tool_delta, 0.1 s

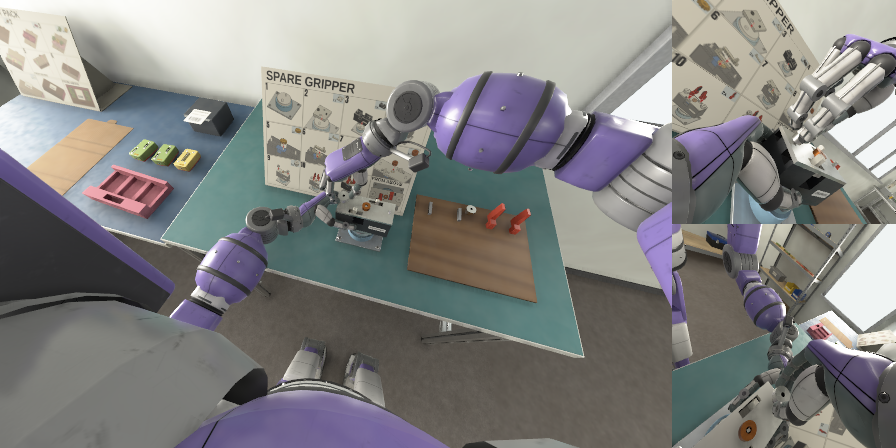R 18 410 300, 1 100 1, -100 1 -9, 19, tips 14 30 124, 24 64 125, 6 65 125, -10 42 57. L 47 482 293, 94 19 -29, -29 1 -96, 50, tips 15 -14 124, 21 -78 125, 4 -79 125, -13 -79 121. Base. Head 15 61. Camera 1403, 0 87 48, 100 0 0

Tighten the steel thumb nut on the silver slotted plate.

R500500500499500543485t502505499i500499500m500497499r500501500 L498500501500500500486t500463490i499522496m499510498r500505499 B500500500
